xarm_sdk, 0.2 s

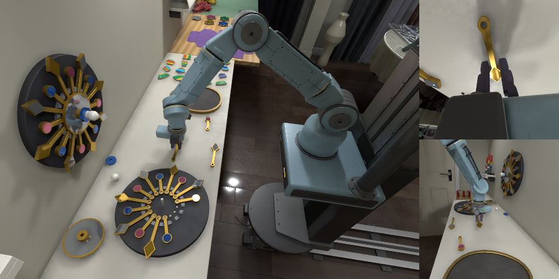R 603 79 823, 0 0 -100, 100 0 0, 17. Base. Camera 435 662 1514, 5 -68 -73, -99 -14 6
arm.set_servo_cartesian([602.5, 79.4, 823.5, 179.9, 0.1, 90.0])
arm.set_gripper_position(198)
base.move(0.0, 0.0, 0.0)

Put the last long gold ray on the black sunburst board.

arm.set_servo_cartesian([603.1, 79.6, 816.2, 179.8, 0.1, 90.1])
base.move(-0.1, 0.0, 0.0)
